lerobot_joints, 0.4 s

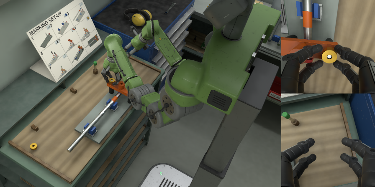R joints 10 -16 51 88 142 115 -128, 552 -283 181, 48 -9 -87, -18 -98 0, 52, tips 19 -34 146, 18 35 147, -18 34 146, -18 -34 146. L joints -31 25 28 57 126 141 -20, 533 -72 131, -1 -1 -100, 100 8 -1, 22, tips 18 19 147, 18 -19 146, -18 -18 147, -18 19 146. Torso joints 816. Base. Camera -74 878 1315, 28 -60 -75, -86 -51 10
{"right_j1.pos": 10.2, "right_j2.pos": -16.4, "right_j3.pos": 51.4, "right_j4.pos": 88.4, "right_j5.pos": 141.8, "right_j6.pos": 115.1, "right_j7.pos": -128.3, "right_grip.pos": 41, "right_thumb_x.pos": 18.8, "right_thumb_y.pos": -33.8, "right_thumb_z.pos": 146.5, "right_index_x.pos": 18.4, "right_index_y.pos": 34.5, "right_index_z.pos": 146.8, "right_middle_x.pos": -18.4, "right_middle_y.pos": 33.8, "right_middle_z.pos": 146.4, "right_ring_x.pos": -18.4, "right_ring_y.pos": -34.0, "right_ring_z.pos": 146.5, "left_j1.pos": -30.7, "left_j2.pos": 24.6, "left_j3.pos": 28.2, "left_j4.pos": 56.6, "left_j5.pos": 125.8, "left_j6.pos": 140.9, "left_j7.pos": -19.5, "left_grip.pos": 17, "left_thumb_x.pos": 18.2, "left_thumb_y.pos": 19.1, "left_thumb_z.pos": 146.8, "left_index_x.pos": 18.4, "left_index_y.pos": -18.8, "left_index_z.pos": 146.1, "left_middle_x.pos": -18.4, "left_middle_y.pos": -17.7, "left_middle_z.pos": 146.5, "left_ring_x.pos": -18.4, "left_ring_y.pos": 19.2, "left_ring_z.pos": 146.1, "t1.pos": 815.7, "forward.pos": 0.0, "left.pos": 0.0, "turn_left.pos": 0.0}

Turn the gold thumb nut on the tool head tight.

{"right_j1.pos": 10.3, "right_j2.pos": -16.4, "right_j3.pos": 51.4, "right_j4.pos": 88.4, "right_j5.pos": 141.9, "right_j6.pos": 115.1, "right_j7.pos": -128.3, "right_grip.pos": 41, "right_thumb_x.pos": 18.8, "right_thumb_y.pos": -33.6, "right_thumb_z.pos": 146.5, "right_index_x.pos": 18.4, "right_index_y.pos": 34.6, "right_index_z.pos": 146.9, "right_middle_x.pos": -18.4, "right_middle_y.pos": 34.0, "right_middle_z.pos": 146.2, "right_ring_x.pos": -18.4, "right_ring_y.pos": -34.1, "right_ring_z.pos": 146.4, "left_j1.pos": -30.9, "left_j2.pos": 27.2, "left_j3.pos": 22.0, "left_j4.pos": 61.1, "left_j5.pos": 124.1, "left_j6.pos": 142.8, "left_j7.pos": 18.8, "left_grip.pos": 17, "left_thumb_x.pos": 18.2, "left_thumb_y.pos": 18.8, "left_thumb_z.pos": 146.7, "left_index_x.pos": 18.4, "left_index_y.pos": -19.2, "left_index_z.pos": 146.9, "left_middle_x.pos": -18.4, "left_middle_y.pos": -18.6, "left_middle_z.pos": 146.7, "left_ring_x.pos": -18.4, "left_ring_y.pos": 19.5, "left_ring_z.pos": 146.3, "t1.pos": 815.8, "forward.pos": 0.0, "left.pos": 0.0, "turn_left.pos": 0.0}
